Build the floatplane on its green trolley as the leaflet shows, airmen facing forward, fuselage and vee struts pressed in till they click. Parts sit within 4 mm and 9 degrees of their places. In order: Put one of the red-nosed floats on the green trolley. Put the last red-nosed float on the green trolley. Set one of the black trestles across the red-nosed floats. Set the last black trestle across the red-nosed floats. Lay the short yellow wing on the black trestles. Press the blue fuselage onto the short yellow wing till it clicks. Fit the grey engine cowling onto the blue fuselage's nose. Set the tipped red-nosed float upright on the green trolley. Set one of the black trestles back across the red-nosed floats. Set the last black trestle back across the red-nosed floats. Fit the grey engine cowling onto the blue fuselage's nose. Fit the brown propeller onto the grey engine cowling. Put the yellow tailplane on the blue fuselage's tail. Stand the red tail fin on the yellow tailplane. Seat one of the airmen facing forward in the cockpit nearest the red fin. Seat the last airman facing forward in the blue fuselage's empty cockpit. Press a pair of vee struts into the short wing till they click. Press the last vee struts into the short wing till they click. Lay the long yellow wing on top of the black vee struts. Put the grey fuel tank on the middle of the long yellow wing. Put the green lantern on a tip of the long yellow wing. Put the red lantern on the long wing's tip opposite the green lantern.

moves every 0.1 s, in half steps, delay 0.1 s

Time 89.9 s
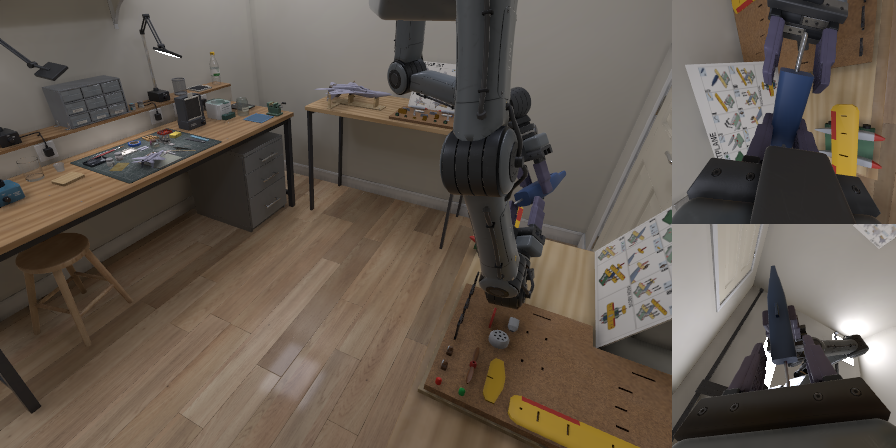C533 R611606437537447577447556564052e554554378 L623605448536582456448557564032e556560549

R454540418476488517500 L504520522513514497500
R449534414463484524500 L507536535521526497500
R450528417455480531500 L512550551529536497500
R451520419452482534500 L517560560532544498500
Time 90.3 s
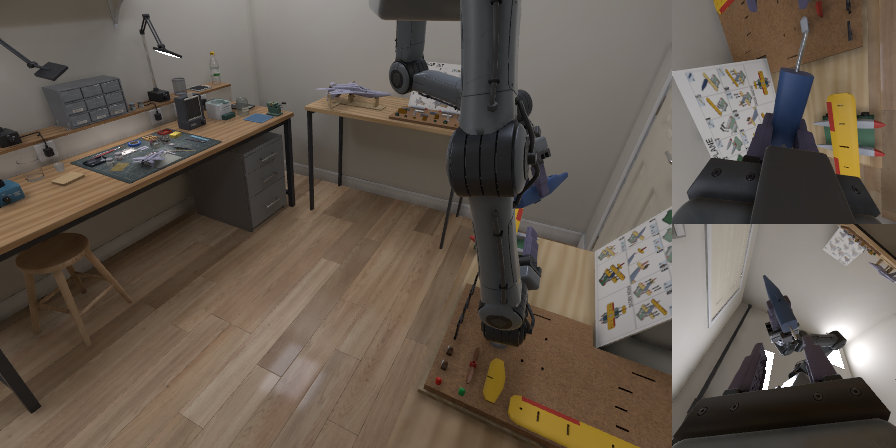C533 R599616417535471589433559545052e551544360 L624611454531587462460549578032e559559551

R451518424452484534500 L518564567536550500500
R451516424451484536500 L517566569535552502500
R452516422451486536500 L516566571534552504500
R451516419449490535500 L516564571532554507500e545492491
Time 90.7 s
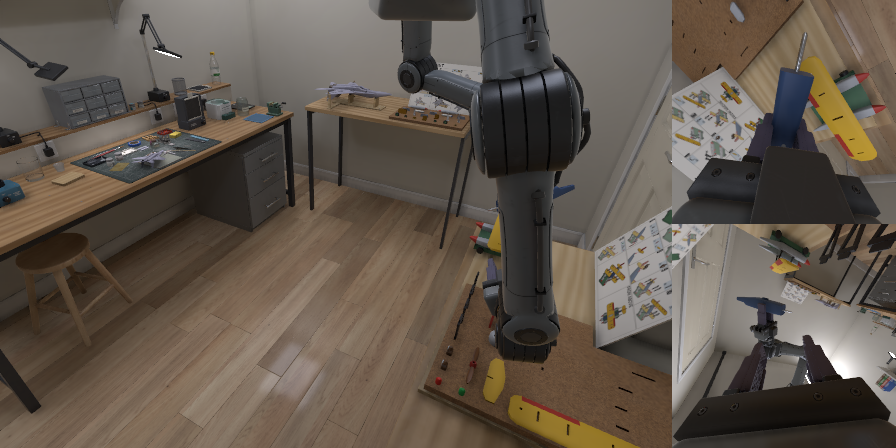C533 R588620399525516596414549514052e549522340 L628625469520595476494525597032e568558552

R450516421449492535500 L515562568529554510500e548490489
R452516418447494534500 L514560565526552511500e556488490
R453514416446494531500 L516558562524550510500e558486491
R452512418449496530500 L512548547518538509500
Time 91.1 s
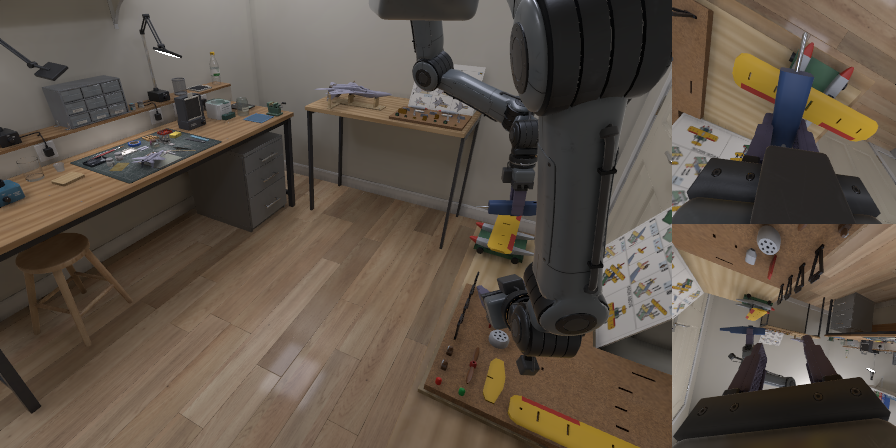C533 R579623383512552584404529496052e550507332 L631638482507599490529507596032e577556550

R455512421452498528500 L507538530512526508500
R463508436460500522500 L503528517504514504500
R474506453470500516500 L503518508502504501500
R483504471482500509500
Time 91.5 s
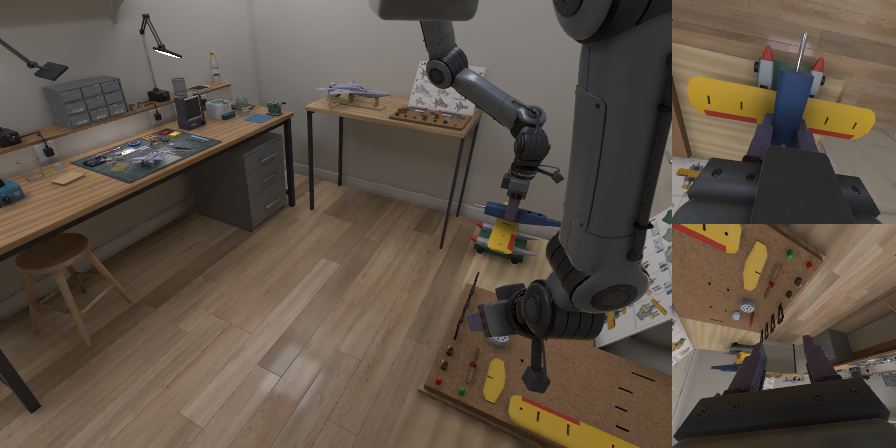C533 R569625366498579561401506488052e552494328 L633647490500600499549501587032e585553548

R492502485491500504500 L500502500
R496502494495500502500
hold
hold
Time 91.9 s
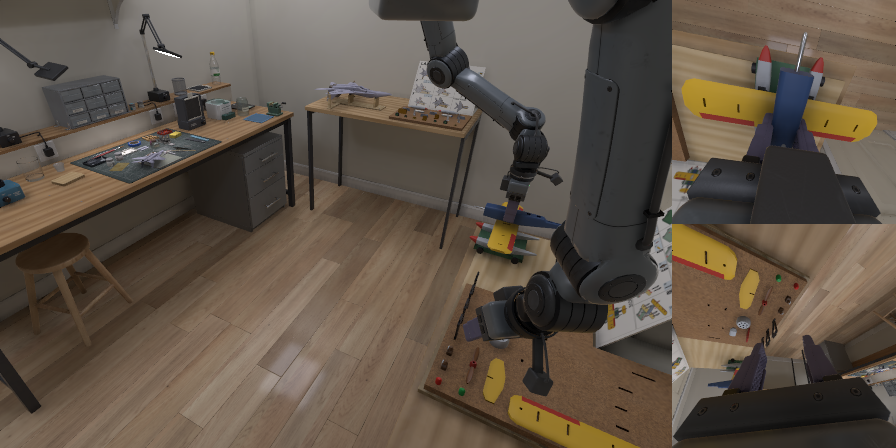C533 R566626362494585552401500488052e552491328 L633648490501600499549500587032e585553548

hold
L500502500
L500508500
L501510498
L499508497
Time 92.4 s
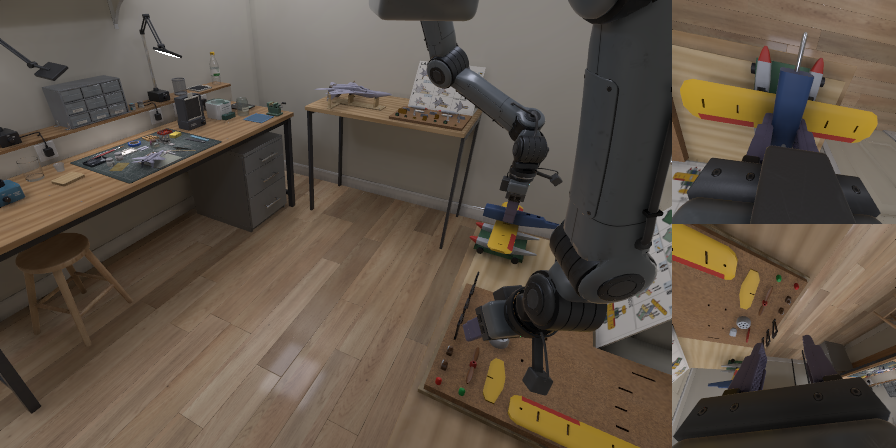C533 R566626362494585552401500488052e552491328 L633649490501600499549500587032e585553548

L498508499
L499508502
L502504501
L500502500
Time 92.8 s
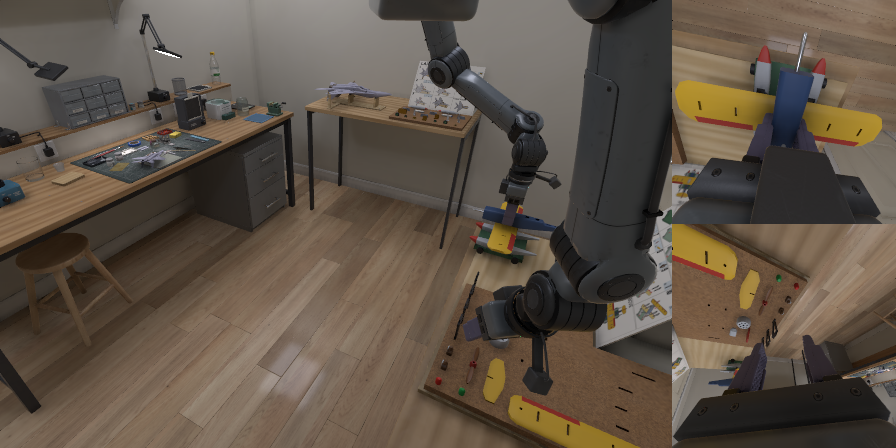C533 R566626362494585552401500488052e552491328 L633651490501600499549500587032e585553548

hold
hold
L499506502
L497512501
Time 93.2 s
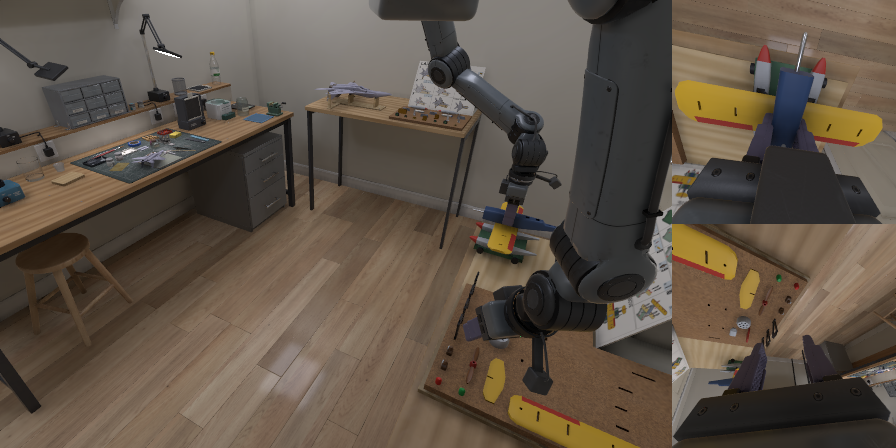C533 R566626362494585552401500488052e552491328 L633651490501600499549500587032e586553548

L496516503
L496522503
L494526504
L491530504
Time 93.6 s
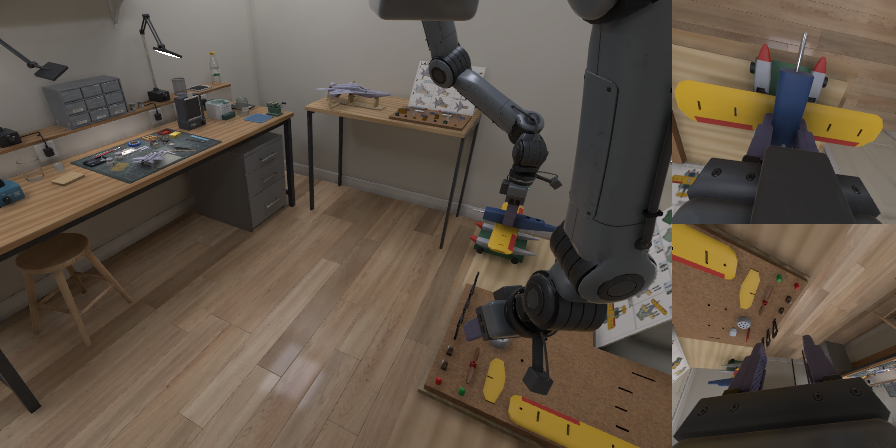C533 R567626362494585553401500488052e552491328 L633651490501600499549501587032e586553547

R498498499 L490530506
L493528505
L493520505
L494512504
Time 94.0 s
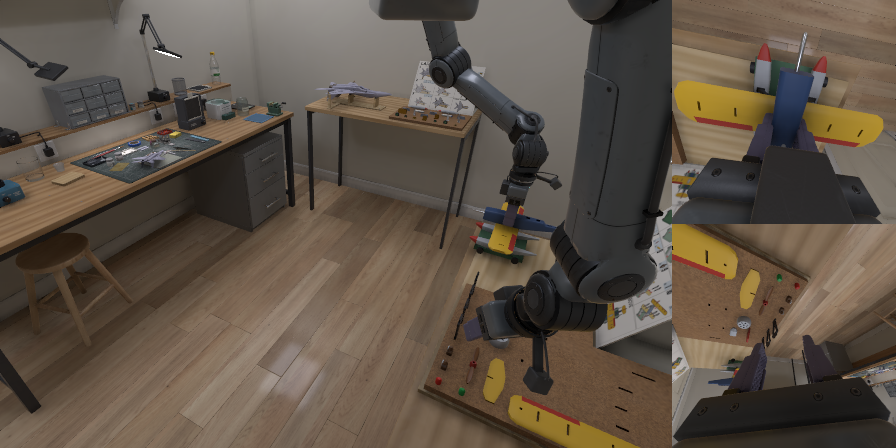C533 R567626362494585552401500488052e552491328 L633651490500600499549501587032e586553547

L496502503
L499494502
hold
L500496500
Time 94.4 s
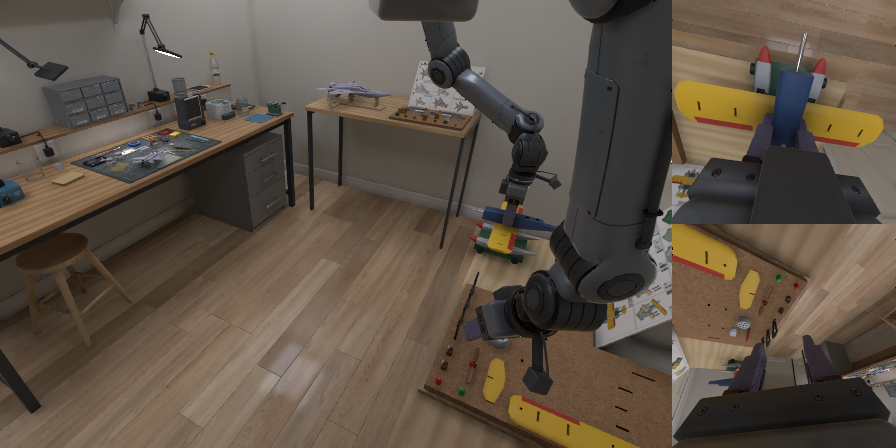C533 R566626362494585552401500488052e553491328 L633651490501600499549500587032e586553548

hold
hold
L500504500
L500508500500500500516
hold
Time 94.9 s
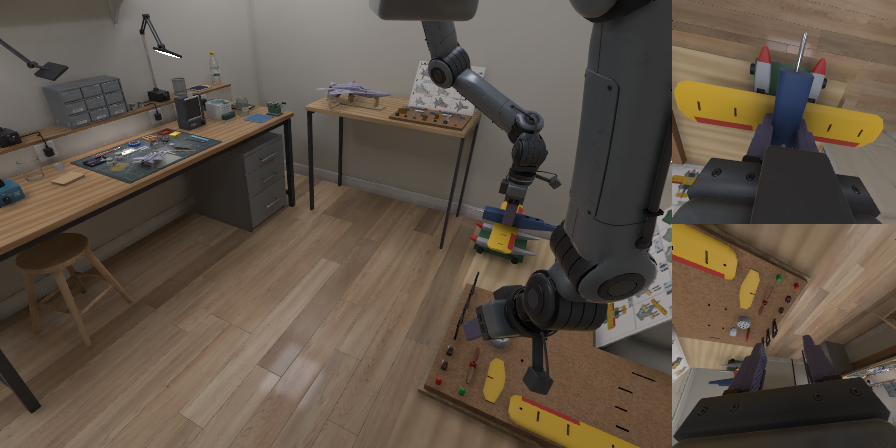C533 R566626362494585552401500488052e552491328 L633651490501600499549500587032e586553548

hold
hold
hold
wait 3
L500480500
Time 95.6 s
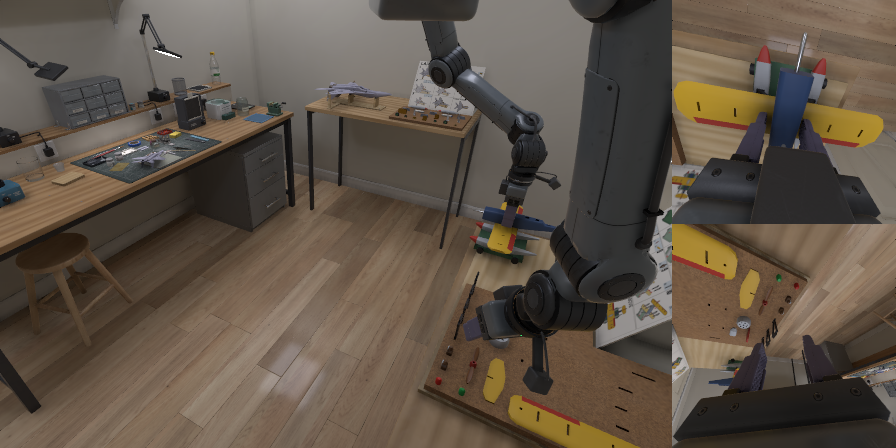C533 R566626362494585552401500488052e552491328 L633651490501600499549500587048e586553548

L499460502
L497450510e481504515
L495448520e475506519
L483460547
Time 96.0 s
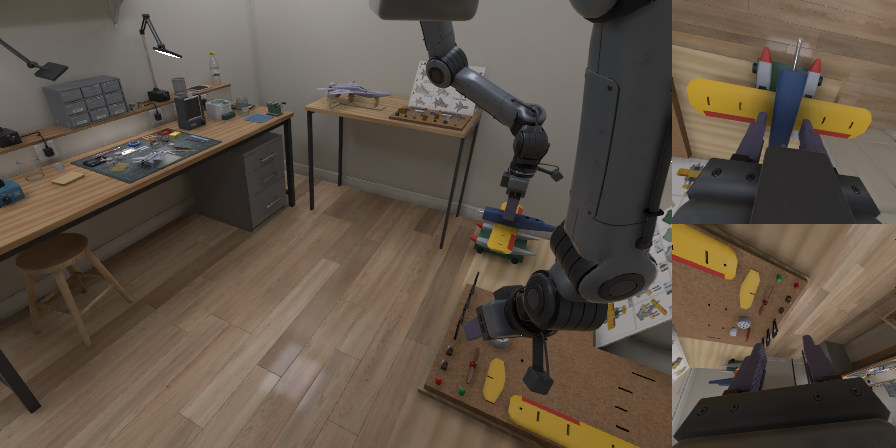C533 R566626362494585552401500488052e552491328 L632642491501600499549500587048e582554551

L473472580
L464480598
L465482601
L464484603e451478579
